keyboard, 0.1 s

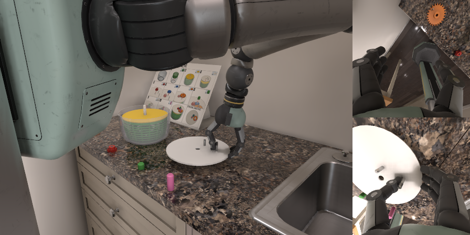R 141 337 717, -16 99 6, 93 17 -32, 43, tips 0 -30 145, 23 27 146, 0 31 146, -23 28 146. L -490 176 913, -2 100 0, 98 2 -20, 109, tips 0 64 145, 23 -63 147, 0 -62 147, -23 -63 147. Base. Camera 386, -1 31 95, 100 2 0

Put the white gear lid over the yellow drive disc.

R> r1 x15
